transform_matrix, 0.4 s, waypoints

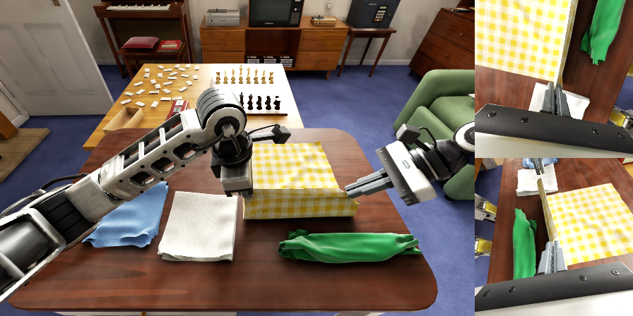R 395 -249 894, 5 71 -71, 100 0 8, 2. L 394 -20 898, 7 -21 -98, -100 0 -7, 2. Base. Head 0 46. Camera 121 0 1276, 70 0 -72, 0 -100 0
right matrix: -0.054 0.997 0.053 0.395 0.707 0.001 0.707 -0.249 0.705 0.076 -0.705 0.894; gripper: 0.002
left matrix: -0.010 -0.997 0.071 0.394 -0.978 -0.005 -0.208 -0.020 0.208 -0.072 -0.976 0.898; gripper: 0.002
base: 0.000 0.000 0.000
head: 0.000 0.797

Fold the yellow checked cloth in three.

right matrix: -0.050 0.997 0.050 0.431 0.707 0.000 0.707 -0.249 0.705 0.071 -0.706 0.879; gripper: 0.003
left matrix: 0.007 -1.000 -0.012 0.429 -0.978 -0.005 -0.207 -0.020 0.207 0.013 -0.978 0.882; gripper: 0.004
